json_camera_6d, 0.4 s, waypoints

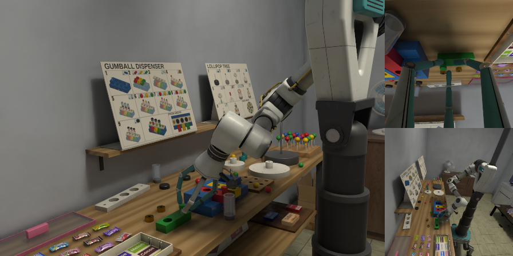R -21 232 947, -42 79 45, -87 -20 -45, 29, tips 0 -23 199, 18 10 198, -17 10 198. Base. Camera 1235, -4 -99 -16
{"arm": {"position": [-0.021, 0.232, 0.947], "rotation": [0.263, 0.583, -0.769, -0.868, -0.205, -0.452], "gripper": 0.029, "thumb": [0.000, -0.023, 0.199], "index": [0.018, 0.010, 0.198], "middle": [-0.017, 0.010, 0.198]}, "base": [0.000, 0.000, 0.000]}

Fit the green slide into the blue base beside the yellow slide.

{"arm": {"position": [-0.029, 0.208, 0.968], "rotation": [0.367, 0.258, -0.894, -0.927, 0.015, -0.376], "gripper": 0.036, "thumb": [0.000, -0.025, 0.199], "index": [0.022, 0.012, 0.200], "middle": [-0.021, 0.012, 0.200]}, "base": [0.000, 0.000, 0.000]}
